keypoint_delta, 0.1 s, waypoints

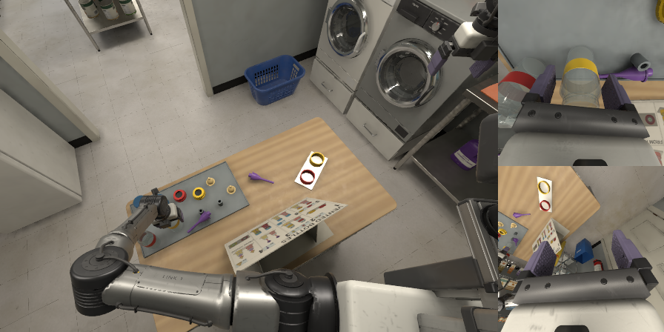R 518 418 514, 0 100 0, 99 0 -13, 94. L -354 913 268, 0 100 0, 96 0 29, 77. Base. Camera 1002, -3 87 49, 100 4 0

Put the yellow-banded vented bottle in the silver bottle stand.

R500500500 L499500500463499487540500512 B500500500
